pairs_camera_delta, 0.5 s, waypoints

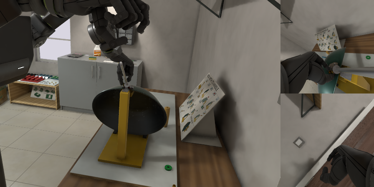R -9 -89 342, 57 80 18, 81 -50 -30, 10, tips 14 23 90, 14 56 92, 5 36 62, -9 34 55, -18 33 50. L -58 -44 774, -8 94 33, -71 18 -68, 5, tips 13 -27 105, 13 -52 105, 5 -37 61, -8 -34 54, -18 -33 49. Base. Camera 538, 8 -94 -33

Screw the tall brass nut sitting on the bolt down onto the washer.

R: position x=+0 y=-1 z=+2 rotation rx=-0.1 ry=-0.1 rz=+0.0 thumb thumb_x=+0 thumb_y=+0 thumb_z=+0 index index_x=+0 index_y=+0 index_z=+0 middle middle_x=+0 middle_y=+0 middle_z=-1 ring ring_x=+0 ring_y=+0 ring_z=+0 little little_x=+0 little_y=+0 little_z=-1 | L: position x=+0 y=+0 z=+1 rotation rx=+0.3 ry=-0.7 rz=-0.3 grip=+1 thumb thumb_x=+0 thumb_y=+0 thumb_z=+0 index index_x=+0 index_y=+0 index_z=+0 middle middle_x=+0 middle_y=+0 middle_z=+0 ring ring_x=+0 ring_y=+0 ring_z=+1 little little_x=+0 little_y=+0 little_z=+1 | base forward=+0 left=+0 turn_left=+0.0
